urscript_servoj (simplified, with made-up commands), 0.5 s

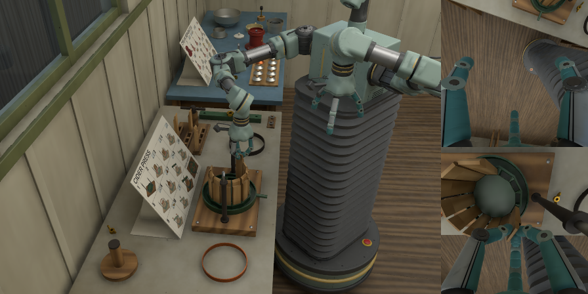R joints 79 26 -87 99 -136 109 23, 498 -99 914, 2 -1 -100, -97 -24 -1, 2, tips 0 -12 146, 5 6 145, -5 6 144. L joints 127 47 -96 111 -103 126 -69, 399 232 1211, 0 0 -100, 0 -100 0, 142, tips 0 82 147, 71 -41 147, -71 -41 147. Torso joints 396. Base. Camera 1344 901 1926, -48 -64 -60, -79 62 -2
right: servoj([1.3850, 0.4613, -1.5171, 1.7203, -2.3756, 1.9069, 0.4001])
right: rq_move(251)
right: set_thumb([0.000, -0.012, 0.146])
right: set_index([0.005, 0.006, 0.145])
right: set_middle([-0.005, 0.006, 0.144])
left: servoj([2.2182, 0.8277, -1.6697, 1.9350, -1.8048, 2.2031, -1.2101])
left: rq_move(0)
left: set_thumb([0.000, 0.082, 0.147])
left: set_index([0.071, -0.041, 0.147])
left: set_middle([-0.071, -0.041, 0.147])
set_torso([0.396])
set_base([0.000, 0.000, 0.0000])

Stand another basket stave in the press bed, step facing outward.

right: servoj([1.3296, 0.4569, -1.5325, 1.6981, -2.4067, 1.8557, 0.4135])
right: rq_move(218)
right: set_thumb([0.000, 0.012, 0.131])
right: set_index([-0.020, -0.011, 0.123])
right: set_middle([0.017, -0.010, 0.124])
set_base([0.000, 0.000, 0.0004])
